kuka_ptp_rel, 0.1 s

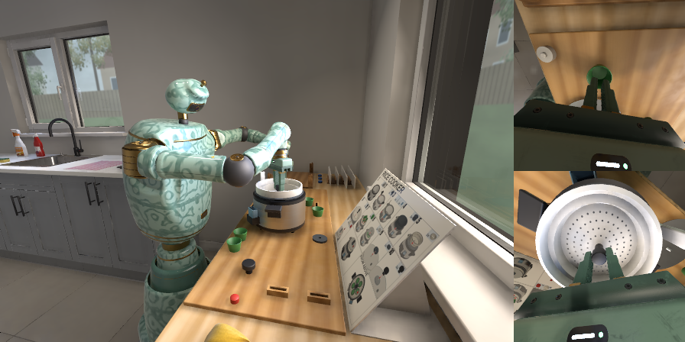R joints 95 4 -72 86 -148 135 168, 479 34 172, 0 1 -100, -67 74 0, 24. L joints 116 79 -115 108 118 -95 -48, 438 433 76, 0 0 -100, 97 -26 0, 9. Torso joints 252. Base. Camera 615 -840 457, -24 94 -24, 97 24 -3

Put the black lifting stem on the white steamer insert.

R: PTP_REL {A1 1.55, A2 0.38, A3 -1.78, A4 0.38, A5 2.93, A6 -2.37, A7 -9.96}
R: GRIP(36.2)
L: PTP_REL {A1 0.04, A2 0.05, A3 0.01, A4 0.12, A5 -0.01, A6 -0.06, A7 0.10}
L: GRIP(9.4)
